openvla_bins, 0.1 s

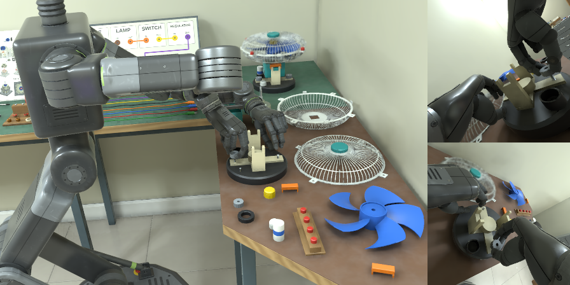R 58 26 1276, 7 88 46, 78 24 -58, 17, tips 15 31 124, 24 62 125, 6 62 125, -10 43 56, -22 42 51. L 178 10 1319, 32 94 -13, -30 24 93, 25, tips 16 -29 123, 24 -69 125, 6 -69 126, -10 -40 66, -21 -39 60. Camera 688, -7 -88 -47

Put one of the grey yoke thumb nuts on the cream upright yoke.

128 130 129 128 128 128 4 128 128 128 128 128 128 128 128 128 128 128 128 128 128 128 128 128 128 128 128 128 104 128 129 128 128 128 128 128 128 128 128 128 128 128 128 128
